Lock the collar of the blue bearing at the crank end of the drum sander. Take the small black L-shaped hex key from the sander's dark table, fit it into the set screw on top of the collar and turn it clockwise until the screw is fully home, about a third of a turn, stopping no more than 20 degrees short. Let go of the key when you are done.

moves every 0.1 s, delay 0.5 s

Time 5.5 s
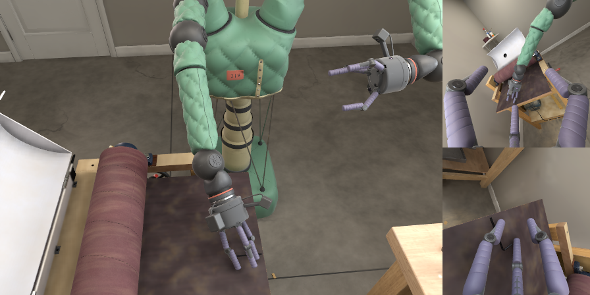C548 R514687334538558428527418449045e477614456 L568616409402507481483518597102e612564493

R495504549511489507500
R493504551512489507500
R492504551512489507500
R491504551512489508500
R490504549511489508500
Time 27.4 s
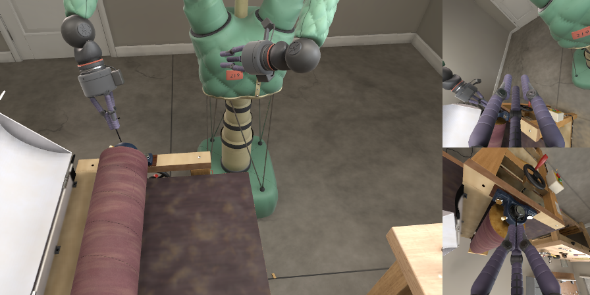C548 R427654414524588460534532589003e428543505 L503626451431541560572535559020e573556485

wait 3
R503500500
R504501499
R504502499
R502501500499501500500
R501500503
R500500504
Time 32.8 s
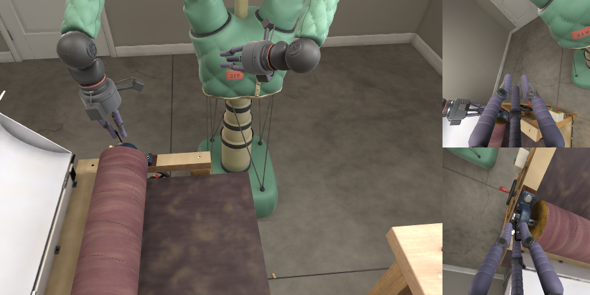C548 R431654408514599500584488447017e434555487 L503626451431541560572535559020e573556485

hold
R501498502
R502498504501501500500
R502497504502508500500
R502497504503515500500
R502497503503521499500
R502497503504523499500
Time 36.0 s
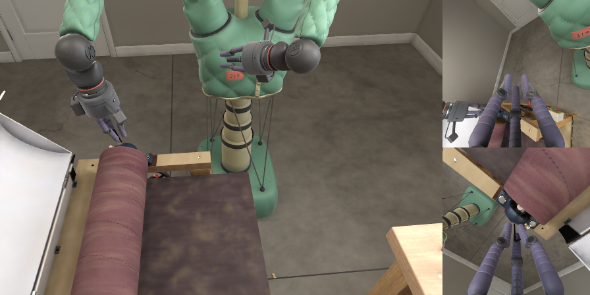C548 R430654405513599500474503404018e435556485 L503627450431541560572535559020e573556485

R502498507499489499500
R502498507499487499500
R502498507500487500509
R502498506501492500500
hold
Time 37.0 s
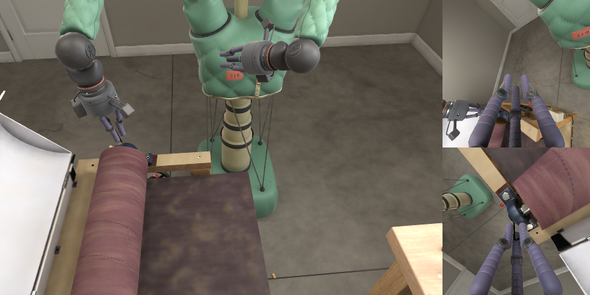C548 R430654406514599499499499400013e434556486 L503627451431541560572535559020e573556485

R499480501
R497472502
R496467504
R495462510
R494457516
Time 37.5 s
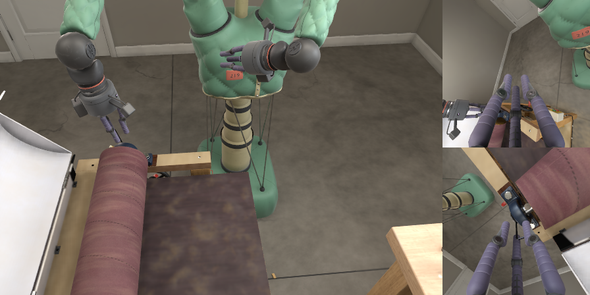C548 R431654407514599500498500400027e434556486 L503626451431541560572535559020e572556485

R494462520
R496473520
R498485515
hold
R500496504
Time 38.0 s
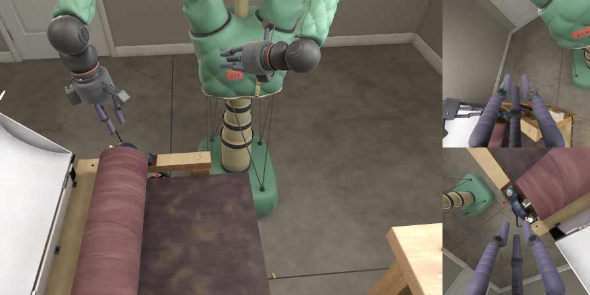C548 R429644408514599500498500400027e435552489 L503626451431541560572535559020e573556485

hold
hold
hold
hold
hold
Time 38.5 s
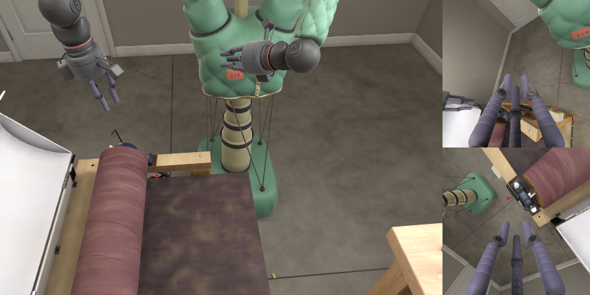C548 R427633414514599500498500400027e435545497 L503626451431541560572535559020e572556485

hold
hold
R501498501
hold
hold
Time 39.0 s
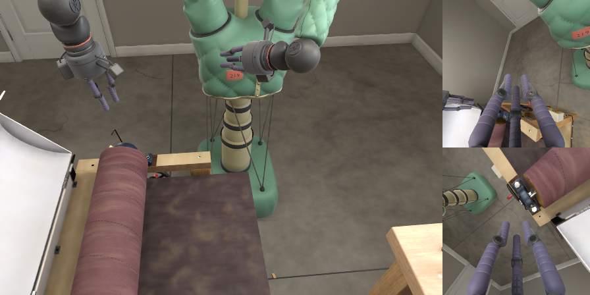C548 R427633414514599500498500400027e435545497 L503626451431541560572535559020e573556485

hold
hold
hold
hold
hold
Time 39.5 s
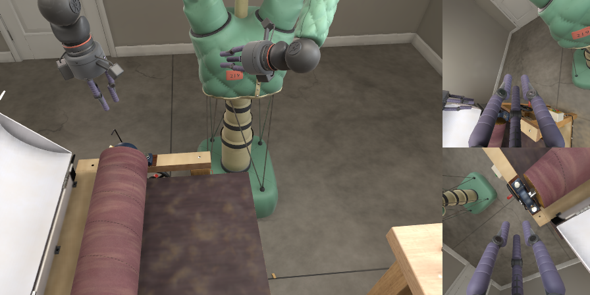C548 R427633414514599500498500400027e435545497 L503626451431541560572535559020e573556485

done
